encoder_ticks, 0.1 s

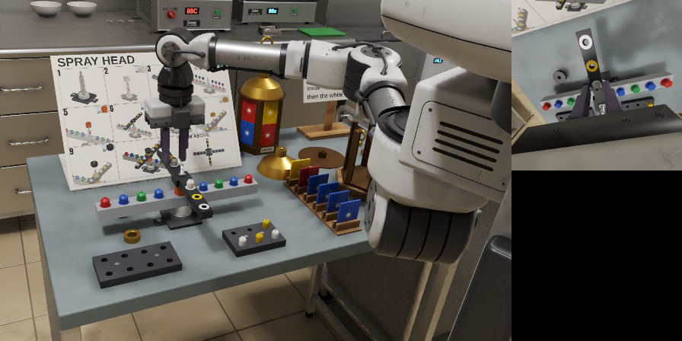R joints 56 99 -92 89 -80 88 55, 791 -107 126, 0 1 -100, -38 -93 -1, 25. Torso joints 639. Base. Camera 76 507 590, 56 -69 -46, -75 -66 9
2683,3174,1003,3057,1134,3052,2670,25,639,0,0,2048

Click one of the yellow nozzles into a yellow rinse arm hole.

2724,3198,1029,3111,1158,3067,2686,25,639,0,0,2048
